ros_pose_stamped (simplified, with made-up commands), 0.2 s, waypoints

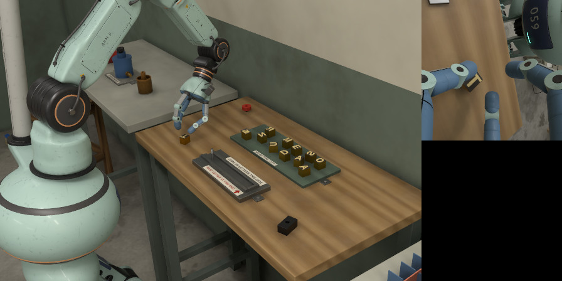R 321 38 61, -64 -22 -74, -65 68 35, 37, tips 0 -27 147, 22 13 146, -23 14 146. Base. Camera -289 -1203 756, 43 76 -48, 85 -53 -8
pose: {position: {x: 0.3213, y: 0.0383, z: 0.0608}, orientation: {x: 0.400, y: -0.843, z: -0.040, w: 0.358}}
gripper: {position: 0.0366}
thumb: {thumb_x: 0.0000, thumb_y: -0.0266, thumb_z: 0.1466}
index: {index_x: 0.0224, index_y: 0.0126, index_z: 0.1462}
middle: {middle_x: -0.0229, middle_y: 0.0136, middle_z: 0.1464}
base: {forward: 0.0000, left: 0.0000, turn_left: 0.000}

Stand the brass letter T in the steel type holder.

pose: {position: {x: 0.3201, y: 0.0381, z: 0.0608}, orientation: {x: 0.414, y: -0.869, z: -0.031, w: 0.269}}
gripper: {position: 0.0371}
thumb: {thumb_x: 0.0000, thumb_y: -0.0268, thumb_z: 0.1464}
index: {index_x: 0.0225, index_y: 0.0126, index_z: 0.1461}
middle: {middle_x: -0.0234, middle_y: 0.0138, middle_z: 0.1470}
base: {forward: -0.0001, left: 0.0000, turn_left: 0.000}
